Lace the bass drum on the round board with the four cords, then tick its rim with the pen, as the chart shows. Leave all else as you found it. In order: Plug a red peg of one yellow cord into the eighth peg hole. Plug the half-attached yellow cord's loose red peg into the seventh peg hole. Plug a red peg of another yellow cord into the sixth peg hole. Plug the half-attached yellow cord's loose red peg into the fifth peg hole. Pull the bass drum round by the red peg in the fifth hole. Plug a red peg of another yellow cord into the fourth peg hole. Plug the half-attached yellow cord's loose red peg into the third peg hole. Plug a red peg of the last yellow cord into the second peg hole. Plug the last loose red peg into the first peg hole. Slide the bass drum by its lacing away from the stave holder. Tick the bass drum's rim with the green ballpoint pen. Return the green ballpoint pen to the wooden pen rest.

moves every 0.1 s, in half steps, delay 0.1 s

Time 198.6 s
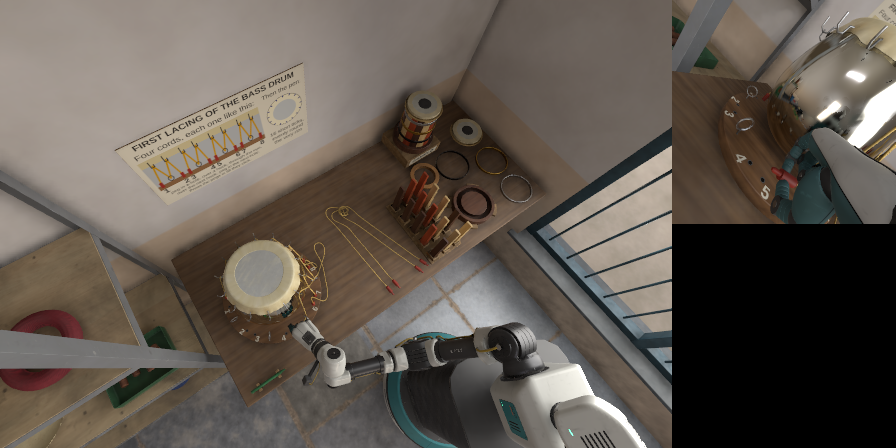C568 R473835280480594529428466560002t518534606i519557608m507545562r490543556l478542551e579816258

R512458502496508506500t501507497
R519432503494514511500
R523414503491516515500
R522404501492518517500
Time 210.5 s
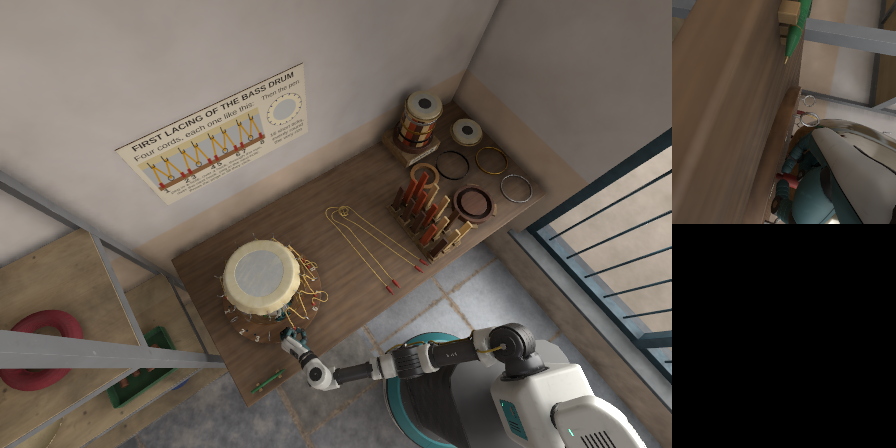C568 R468844285505548588400495508002t517534606i518557608m507545563r490543556l478542551e567805252

hold
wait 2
Rt502505498
hold
hold
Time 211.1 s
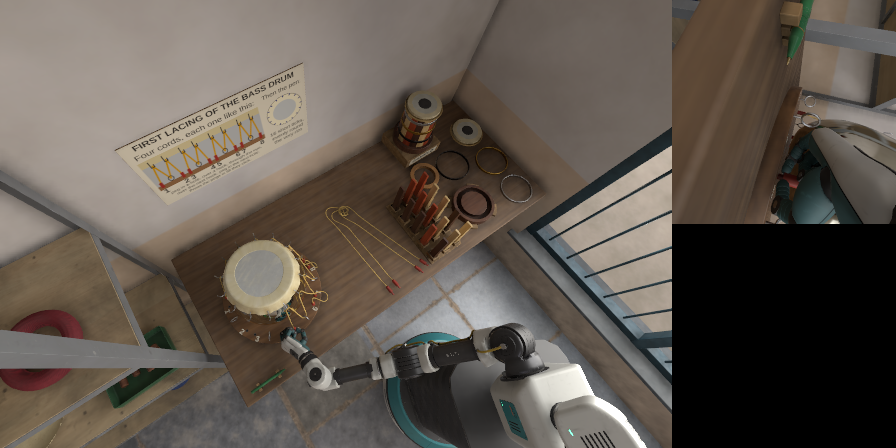C568 R468844285505548588400495508002t518534606i518557608m507545563r490543556l478542551e567805252

Rt501504499i501495497
Rt500501499i500498499
Rt500499500i500501500
Rt500497500i500503500
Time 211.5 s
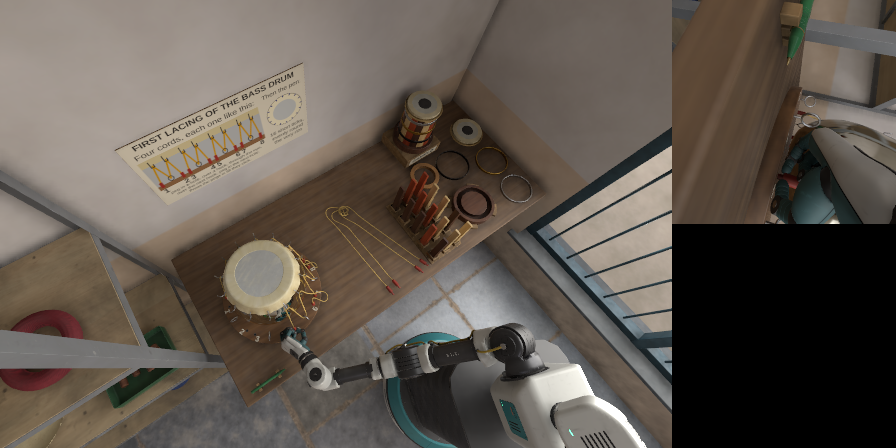C568 R468844285505548588400495508003t518534606i518558608m507545563r490543556l478542551e567805252

Rt500494500i500505500
Rt499494501i499507500m500499505r500498503l500499504
Ri499505500m500498507r500498506l500499503
Rt500499500m500498508r500499504l501498506
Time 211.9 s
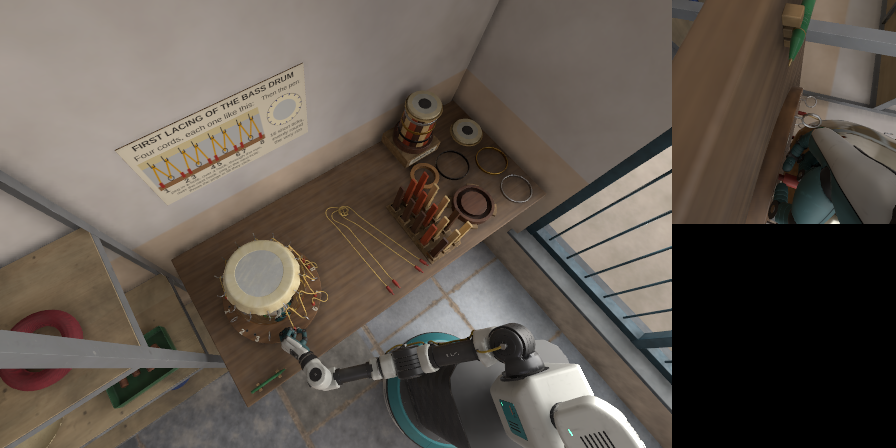C568 R468845285505548588400495508011t517528606i518564608m507544566r490542558l478541553e567805252

Rt500502500i500500499m499500506r500499502l500500503
Rr500500502l500500503
Rt500502500i500499500l500500502
R502494499m500500502r500500502
